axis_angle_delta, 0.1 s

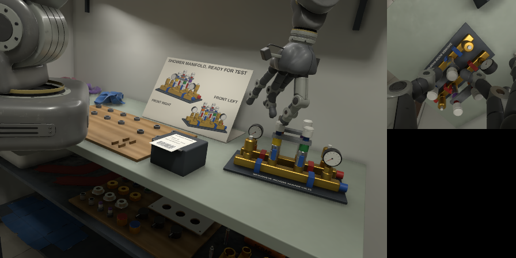R 630 -9 189, -6 5 -100, 5 100 4, 32, tips 0 -29 175, 30 107 170, 0 26 177, -30 111 168. Camera 172 -561 330, 36 88 -30, 93 -34 12

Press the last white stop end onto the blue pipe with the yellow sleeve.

position: -4.5 -0.9 1.9; rotation: -0.49 -0.87 0.00 1.6; gripper: 5.1; thumb: 0.0 -1.3 0.1; index: 0.0 1.5 -1.1; middle: 0.0 1.4 0.1; ring: 0.0 1.1 -0.9
